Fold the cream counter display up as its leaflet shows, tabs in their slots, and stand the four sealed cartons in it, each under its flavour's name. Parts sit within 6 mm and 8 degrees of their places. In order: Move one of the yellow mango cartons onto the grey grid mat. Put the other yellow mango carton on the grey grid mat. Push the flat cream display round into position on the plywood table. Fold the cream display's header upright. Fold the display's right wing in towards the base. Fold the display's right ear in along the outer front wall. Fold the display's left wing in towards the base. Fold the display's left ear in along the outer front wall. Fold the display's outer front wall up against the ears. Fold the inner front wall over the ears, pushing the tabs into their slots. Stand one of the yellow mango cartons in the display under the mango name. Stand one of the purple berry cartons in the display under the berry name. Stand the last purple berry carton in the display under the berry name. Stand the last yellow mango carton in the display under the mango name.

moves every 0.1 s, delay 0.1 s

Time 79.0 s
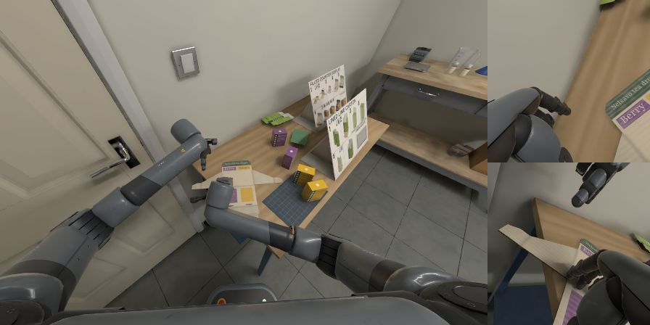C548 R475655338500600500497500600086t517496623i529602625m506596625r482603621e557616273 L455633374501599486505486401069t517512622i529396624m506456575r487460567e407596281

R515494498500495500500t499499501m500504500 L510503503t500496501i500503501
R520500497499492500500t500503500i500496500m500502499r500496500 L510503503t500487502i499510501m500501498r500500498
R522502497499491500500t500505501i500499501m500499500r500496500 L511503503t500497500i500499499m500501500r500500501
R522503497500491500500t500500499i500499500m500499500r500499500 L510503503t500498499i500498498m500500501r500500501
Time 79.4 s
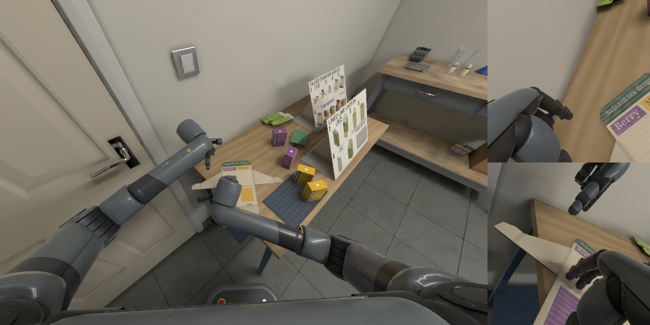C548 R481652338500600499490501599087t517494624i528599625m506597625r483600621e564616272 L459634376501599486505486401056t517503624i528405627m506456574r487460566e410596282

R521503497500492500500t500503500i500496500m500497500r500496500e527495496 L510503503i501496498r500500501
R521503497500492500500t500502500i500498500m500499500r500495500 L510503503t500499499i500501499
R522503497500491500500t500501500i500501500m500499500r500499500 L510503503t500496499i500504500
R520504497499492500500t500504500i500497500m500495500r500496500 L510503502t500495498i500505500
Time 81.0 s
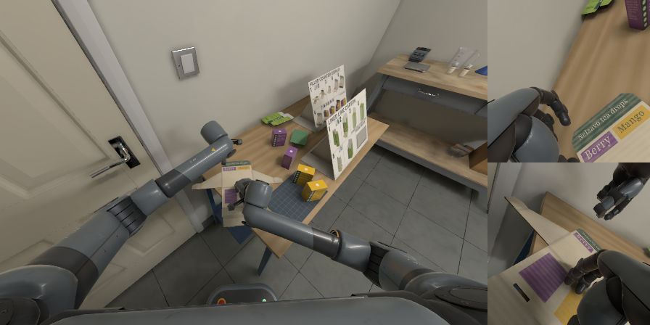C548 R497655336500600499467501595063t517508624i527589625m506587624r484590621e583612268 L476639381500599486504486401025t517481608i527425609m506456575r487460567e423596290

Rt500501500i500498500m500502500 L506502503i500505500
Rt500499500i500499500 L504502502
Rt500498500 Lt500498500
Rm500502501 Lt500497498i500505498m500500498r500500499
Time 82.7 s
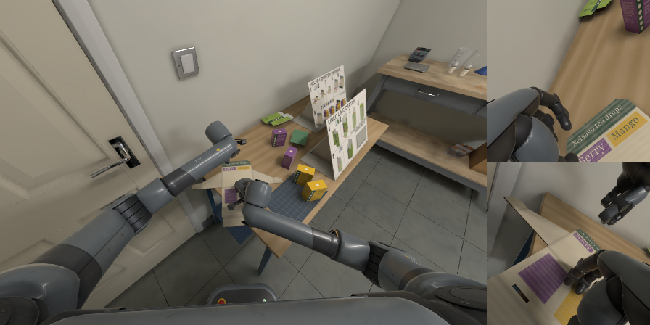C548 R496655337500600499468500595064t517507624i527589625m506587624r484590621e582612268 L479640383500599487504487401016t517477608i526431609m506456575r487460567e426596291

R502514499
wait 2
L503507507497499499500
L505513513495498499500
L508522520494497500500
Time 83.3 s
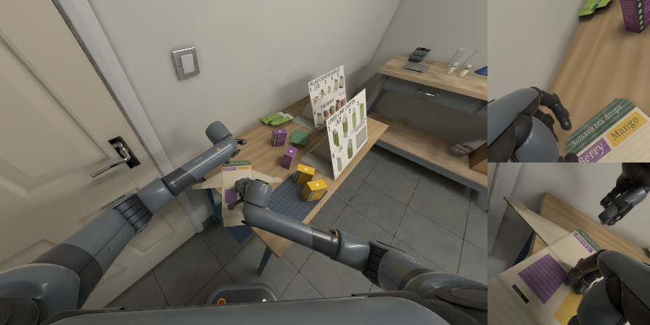C548 R496655337500600499468500595064t516507624i527588625m506587624r484590621e583612268 L480641383501599485505485401016t517477608i526431609m506456575r487460567e428595292

L509530522494497500500
L506531515
L502528508499499500500
L500520504
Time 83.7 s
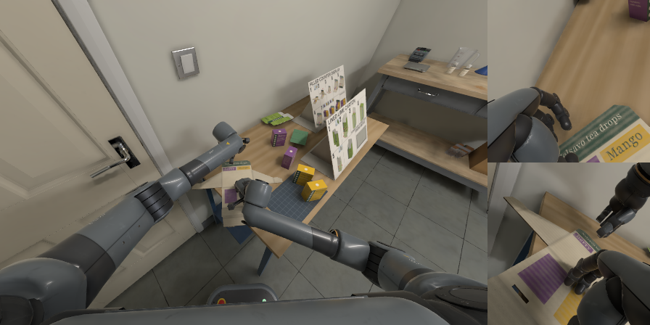C548 R496655337499600499467500595064t517506624i527588625m506587624r484590621e582612268 L482651390502597477508477403017t517477608i526431609m506456575r487460567e440591297

L500511502
hold
hold
hold
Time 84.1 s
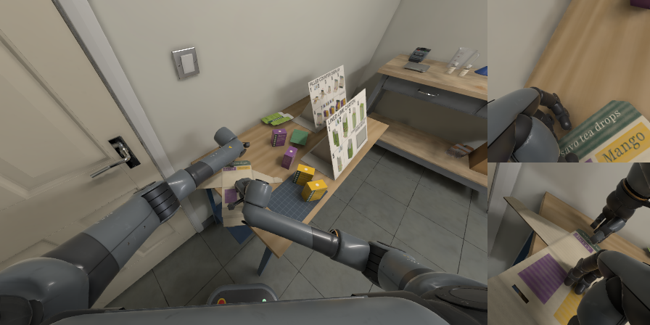C548 R496655337500600499467500595064t517506624i527588625m506587624r484590621e582612268 L482656391502597477509477403017t517477608i526431609m506456575r487460567e444591298

hold
hold
L500502502
L500503502
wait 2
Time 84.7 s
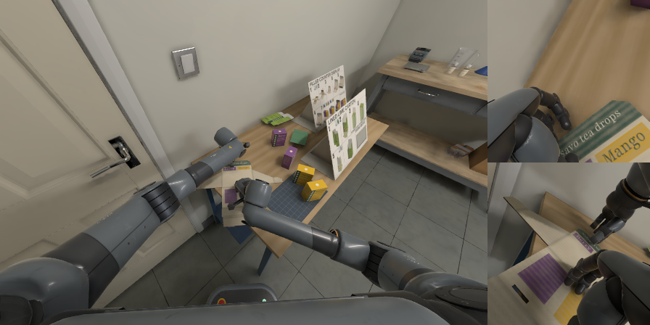C548 R496655337500600499468500595064t517506624i527588625m506587624r484590621e582612268 L482656392502597478509478403017t517477608i526431609m506456575r487460567e444591298

hold
L500502502
L500504502
L500505501
Li500499501
L500504500
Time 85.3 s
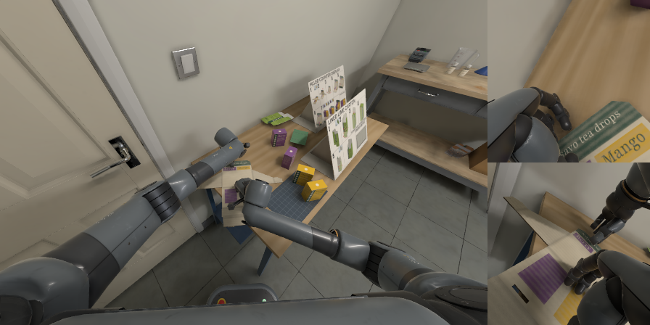C548 R496655337500600499468500595064t517507624i527588625m506587624r484590621e582612268 L482657392502598478509478403016t517477608i526432608m506456575r487460567e445591298

L500504498
L500503497
L500503496
L499503496
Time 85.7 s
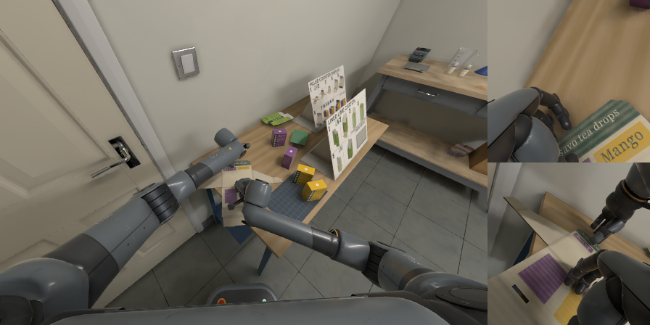C548 R496655337500600499468500595064t517507624i527588625m506587624r484590621e582612268 L483657391502598478509478403017t517477608i526431609m506456575r487460567e443592297

L500503496
L500504497
Li500504500
L500504498i500505500
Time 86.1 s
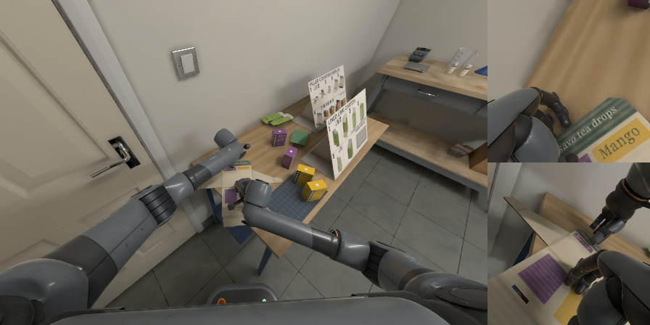C548 R496655337500600499467500595064t517506624i527588625m506587624r484590621e582612268 L483656390502598478509478403019t517477608i526427610m506456575r487460567e442593296

Li500506500
hold
Li499508499
L500505498498501500500i499508498
L500504498i499509498
L500503498i499509497
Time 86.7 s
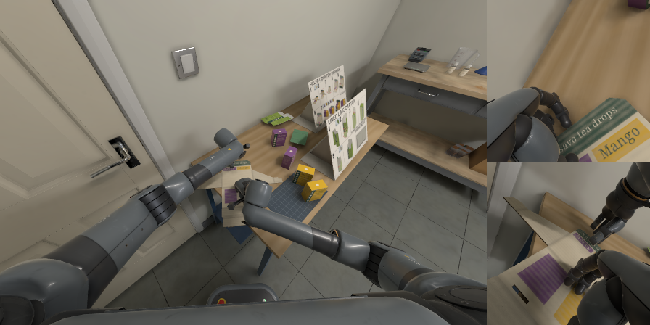C548 R496655337499600499467500595064t517506624i527588625m506586624r484590621e582612268 L483656390502598478509478403018t517477608i526428610m506456575r487460567e442593296

R502514498 L500502498i499510497
L500501498
L500498498i499511496
R502513498 L500496498
L501496497i499511495
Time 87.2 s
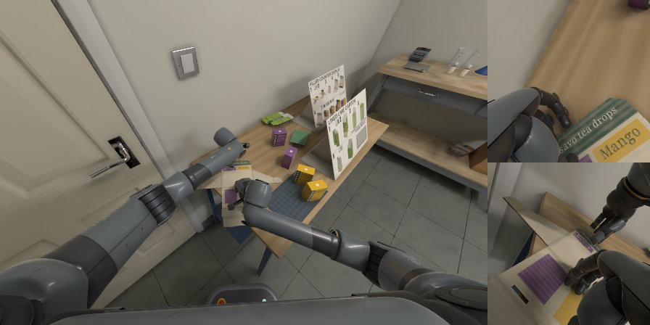C548 R496655336499600499467500595064t516506624i527588625m506586624r484590621e582612268 L482655390502597478509478403018t517477608i526428610m506456575r487460567e441592296

hold
Li499511496
Li499511496
hold
L501499497
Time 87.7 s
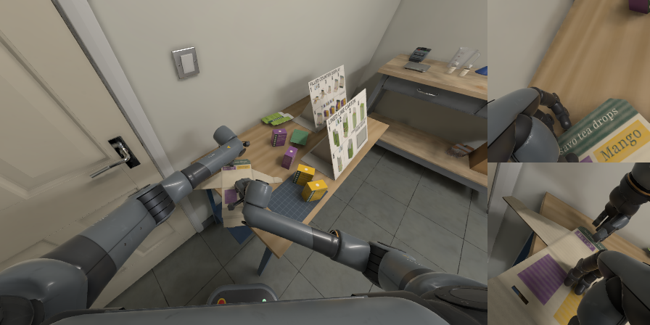C548 R496655336499600499467500594064t516506624i527587625m506586624r484590621e583612268 L482653389502597478509478403017t517477608i526430609m506456575r487460567e441592296

L501491497i499511496
L501485495
L501481492
L501480490
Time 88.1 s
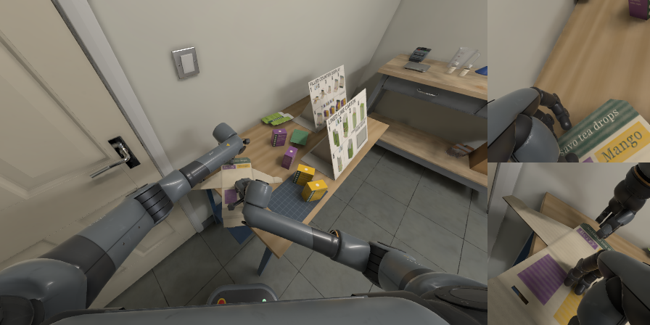C548 R496655336499600499467500594064t516506624i527587625m506586624r484590621e583612268 L482649389502597478509478403016t517477608i526431608m506456575r487460567e439592296

L501480489
L501480489
L501481488
L501481487i500506499
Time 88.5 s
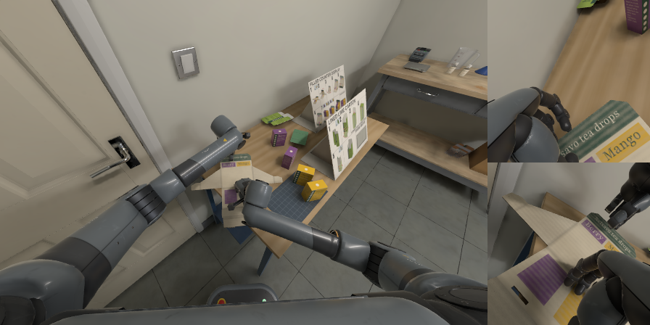C548 R496655336499600499467500594064t516505624i527587625m506586624r484590621e583612268 L483639386502597478509478403015t517477608i526434607m506456575r487460567e434592296

L501482487i500503501
L500486490i500501502
L499494495i500499502
Li500498501
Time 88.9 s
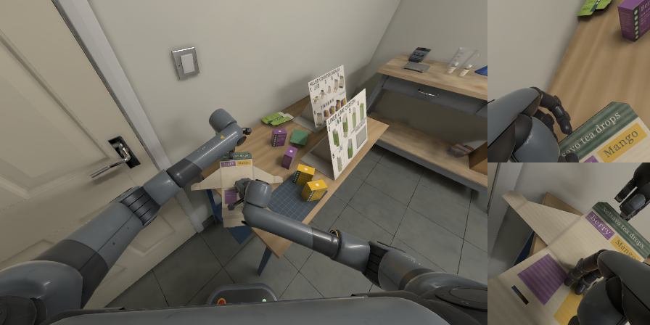C548 R496655336499600499467500594064t516506624i527588625m506586624r484590621e582612268 L484631380502597477509477403013t517477608i525438607m506456575r487460567e431593295

Li501494501
Li501494501
L500501503
L500499507
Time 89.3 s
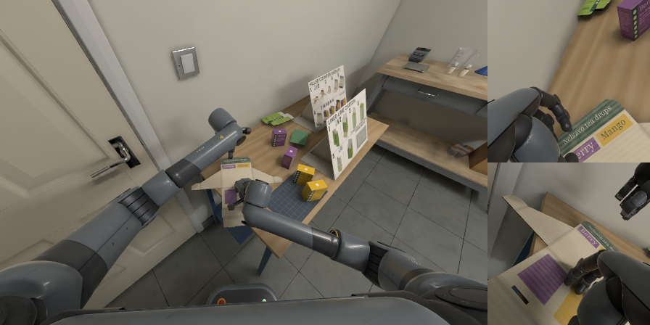C548 R496655336500600499467500594065t516506624i527588625m506587624r484590621e582612268 L483630380502597477508477403016t517477608i526433609m506456575r487460567e431593295

L499498509t500501500i500498500
L498498510
L497498508499500500500t500504500i501496500
L495499503498500499500
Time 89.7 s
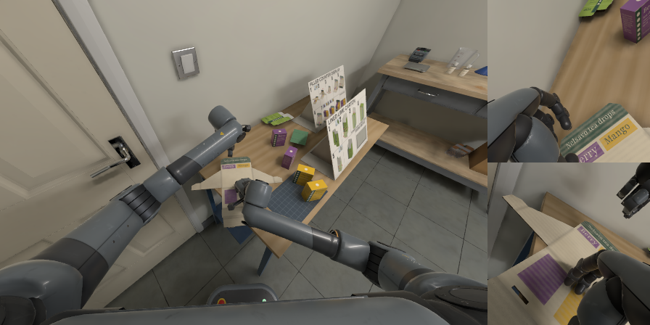C548 R496655336500600499467500594065t516506624i527588625m506587624r484590621e582612268 L483629383502597477509477403017t517477608i526430609m506456575r487460567e432591296

L493500499498500499500t500505500i501495500
L492501498498499500500
L494501498498499500500t500504500i500496500
L496501499498500500500
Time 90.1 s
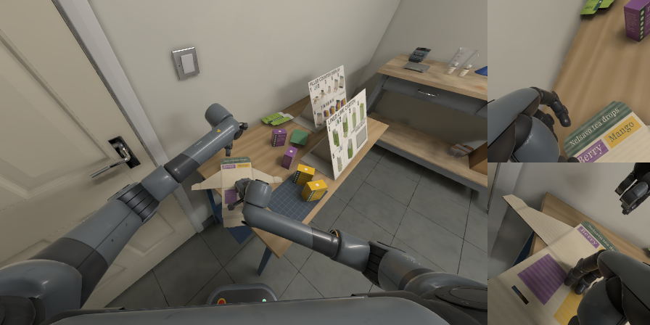C548 R496655336500600499467500594065t516506624i527588625m506587624r484590621e583612268 L480628382503597474509474404025t517482608i527425609m506456575r487460567e431591296

L498501500
L499501501499500500500
hold
hold
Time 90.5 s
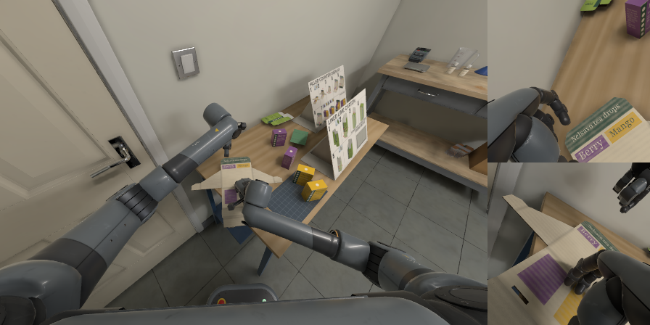C548 R496655336500600499467500594065t516506624i527588625m506587624r484590621e582612268 L479628381503596473509472404028t517485608i527423609m506456575r487460567e430591296

hold
Lt500500501i500499502
Lt500504507i500493509m500499511r500501504
Lt500513514i501482515m500490531r500498524
Lt500524513i502477512m500462546r499472549
Lt500523506m500440536r496445549
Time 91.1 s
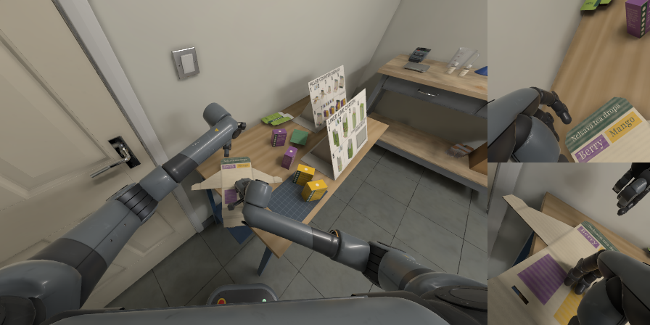C548 R496655336500600499467500594065t516506624i527588625m506587624r484590621e582612268 L479628381503596472509472404038t517489615i527414619m506456588r487461575e430591296

Lt500515500m500448517r495437528
Li500496499m500472503r497464506
Lm500490499r498482498
Lt500501500r499492498
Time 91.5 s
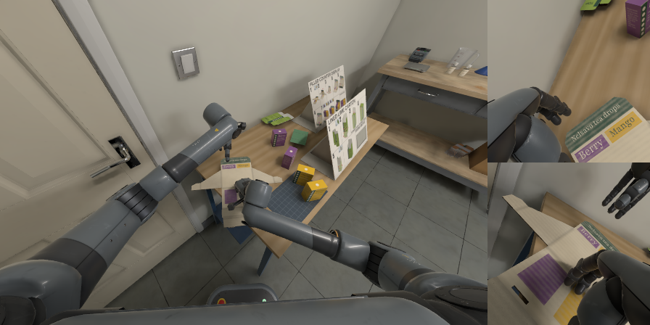C548 R496655336500600499467500594065t516506624i527588625m506587624r484590621e582612268 L479628381503596472509472404096t517512622i529397624m506396625r483401623e430591296

hold
Li500499500m500499500
hold
hold
L500503503t500499500i500501500m500502500r500501500
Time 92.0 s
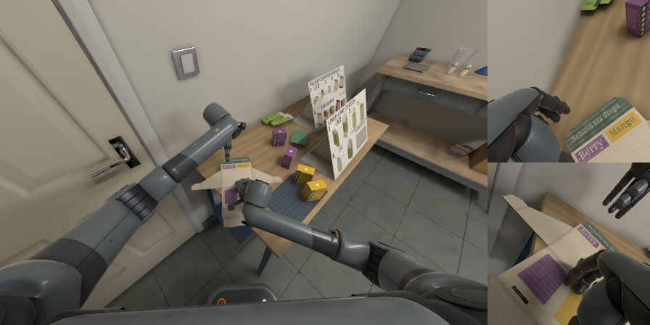C548 R496655336500600499467500594065t516506624i527588625m506587624r484590621e582612268 L479628381503596472509472404096t517513622i529393623m506393624r482393621e430591296

L501505505t500496501i500502501r501506500
L501507507t500481504i499512503m500510500r501508500
L501509509499500500500t500492501i499508501m500505500r500503500
L502510509t500494500m500506500r500505500
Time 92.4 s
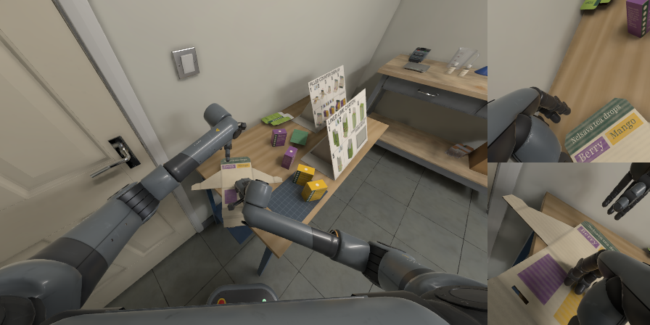C548 R496655336500600499467500594065t516506624i527588625m506587624r484590621e582612268 L479630383503596472509472404094t517507623i529397625m506396624r482398621e431591297

L502510510t500498499i500503499m500507500r501508500
L502510510i500503499m500511500r501512500
L502510509t500494500i499507500m500512500r501511500
L502509509499500500500t500494500i499510500m500510500r500505500
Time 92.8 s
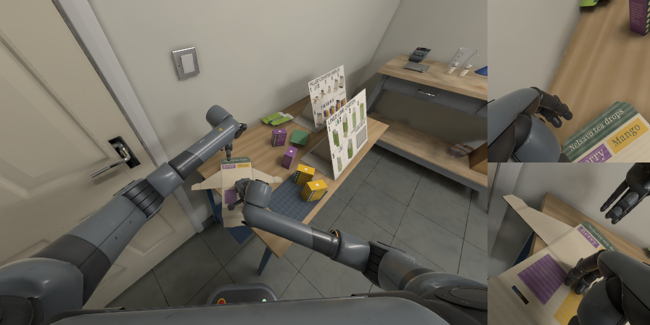C548 R496655336500600499467500594065t516506624i527588625m506587624r484590621e582612268 L480633386503596471509471405077t517499624i528406625m506406624r483407621e435589298

L501510509t500493500i499508500m500505500r500505500
L502512508m500505500r500505500
L501513506499500500500t500496500i500505500m500505500
L500517504498500499500t500496500i500505500m500504500r500505500
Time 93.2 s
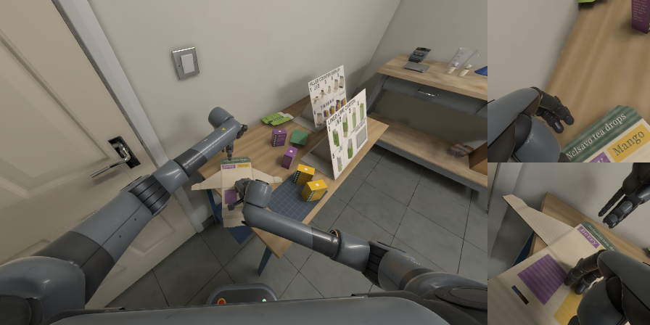C548 R496655336500600499467500594065t516506624i527588625m506587624r484590621e582612268 L480637389503596470509470405060t517492624i527415625m506416624r484415621e439587300

L501521503498500499500t500496500
L501522502497500500500t500498500r500502500
L501520500497500500500t500488499i500506500m500504500
L501514494t500499500i500501500m500501500
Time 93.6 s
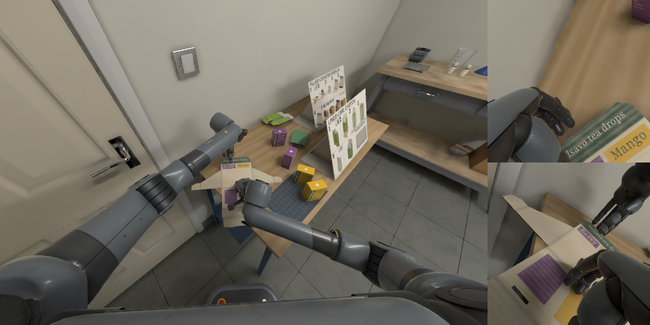C548 R496655336500600500467500594065t516506624i527588625m506587624r484590621e583612268 L481645390503594467509467406052t517488624i527420625m506420624r484420621e444586300

L501507488i500499500m500499500
L500501484t500504500m500498500
L500496483501500500500
L500486485503500500500
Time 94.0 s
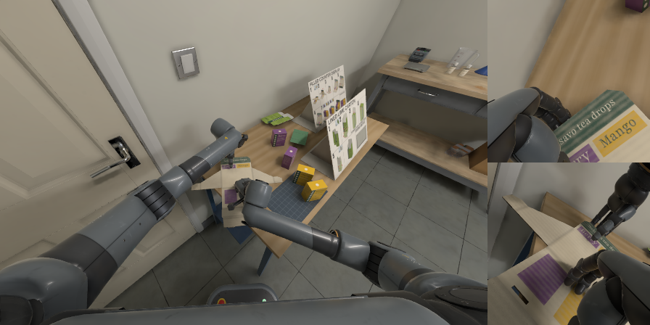C548 R496655336500600499467500594065t516506624i527588625m506587624r484590621e583612268 L481648385503594466509466406049t517486624i527420625m506420624r484420621e440591297

L499476487506501500500i500501500r500501500e475510489
L498471486508500500500e474509488
L498471484508498498500t500497500i500500501m500503500r500503500
L498474484507494494500t500495500i500502500m500501500r500505500
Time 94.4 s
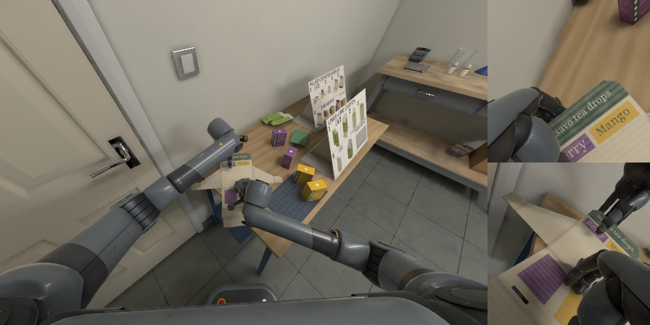C548 R496655336499600499467500594065t516506624i527588625m506587624r484590621e582612268 L481639378503597475508475404050t517486623i527420625m506420624r484420621e430597292

L498477484507492491500t501486498i499507499m500503499
L498483485507493489500t501477496i499514498m500505499
L498487486506495489500t502476495i499514498m500506499
L497489486506496488500t502479494i499512498m500506499
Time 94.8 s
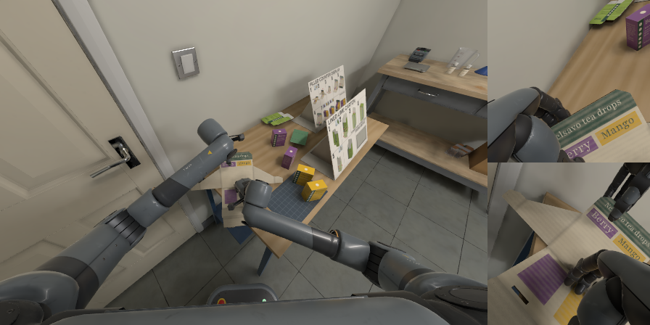C548 R496655336499600499467500594065t516506624i527588625m506587624r484590621e582612268 L482629370517598488515485402032t518473622i526426624m506424624r485425621e422603283

L497491486506498488500t501490496
L497493485506500488500
L497493484506501487500t500502501i500501500
L497495483507502487500t500492498i499511497m500510499r500504500e485511468
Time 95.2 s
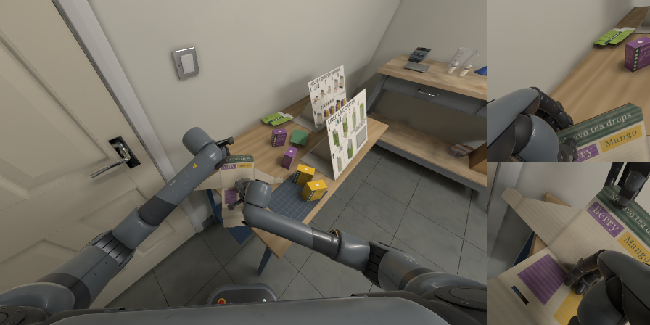C548 R496655336499600499467500594065t516506624i527588625m506587624r484590621e582612268 L481624363535594497515492402005t519455616i525436623m506429623r485425621e416609272

L497497483507503487500r501509500e485509467
L497498485507504489500t501491497r501510500
L497499489506505491500t501489495i499511496m500504499
L497499495504504494500t502487494i499514496m500505499
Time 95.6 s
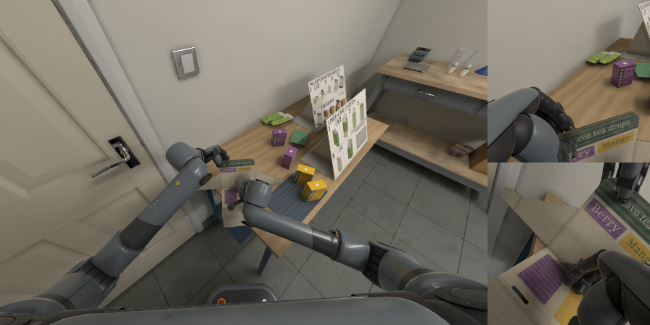C548 R496655336499600499467500594065t516506624i527588625m506587624r484590621e582612268 L482622356552585505509500400000t519453617i525438623m506438622r486433621e410613258

L497500500502503497500t502485493i499516495m500506499r500505500
L497500504501502499500t502484492i499517494m500507499r501506500
L498500505500502500500t502483491i499518493m500507498
L498500505500502500500t502482491i498519493m500507498r500504500
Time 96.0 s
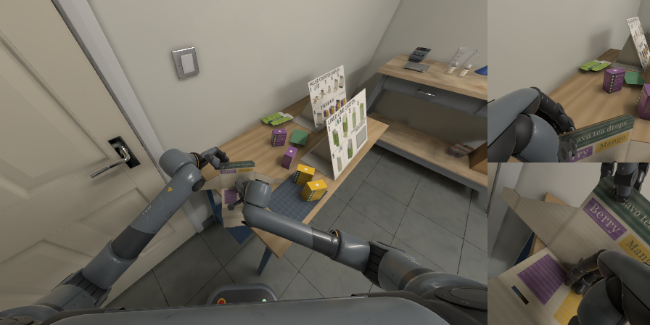C548 R496655336499600499467500594065t516506624i527588625m506587624r484590621e582612268 L481622354557582505504503400000t519453618i525439624m506440623r486439621e409614254

Lt502481490m500507498
Lm500507498r500502500
Lt502480489i498520492m500508497r500502500
hold
Lt502479489r500506498
hold
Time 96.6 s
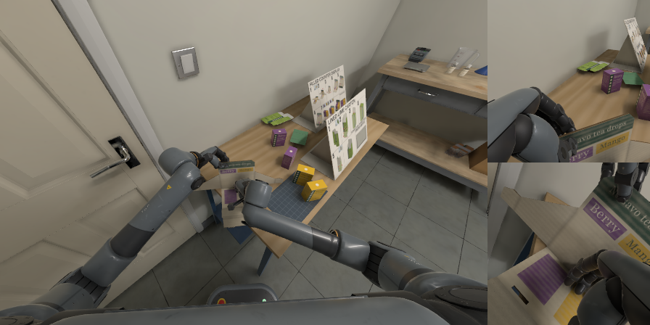C548 R496655336499600499467500594065t516506624i527588625m506587624r484590621e582612268 L481622355557582504503504400000t519453619i525439624m506441623r487444621e408613254

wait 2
R502512500 Lt503478487
R502511502 L499501504
R502510505 L498501507
R501509511 L498500511
R500508517 L498500516
R500508522 L498500520
